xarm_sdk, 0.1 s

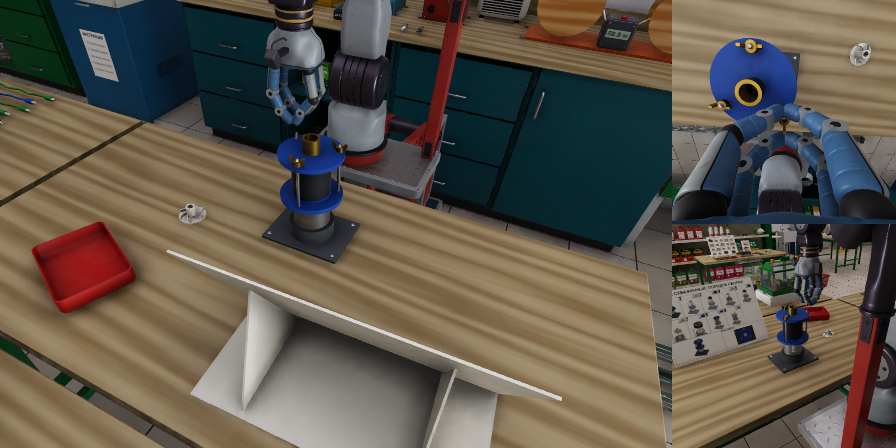R 639 14 251, 0 0 -100, 10 -100 0, 0, tips 18 -6 146, 18 7 147, -18 6 145, -18 -4 146. Base. Camera 1255 375 611, -68 -30 -66, -43 90 3
arm.set_servo_cartesian([639.1, 13.7, 251.3, 179.9, -0.1, 5.7])
arm.set_gripper_position(0)
arm.move_thumb(18.3, -6.1, 146.3)
arm.move_index(18.4, 6.6, 146.6)
arm.move_middle(-18.4, 5.5, 145.5)
arm.move_ring(-18.4, -4.0, 146.0)
base.move(0.0, 0.0, 0.0)

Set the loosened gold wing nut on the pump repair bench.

arm.set_servo_cartesian([638.4, -1.1, 265.3, 179.9, -0.1, 20.7])
arm.set_gripper_position(2)
arm.move_thumb(18.3, 18.0, 131.8)
arm.move_index(18.4, -28.1, 123.8)
arm.move_middle(-18.4, -24.1, 126.0)
arm.move_ring(-18.4, 28.2, 123.7)
base.move(-0.1, -0.1, 0.0)
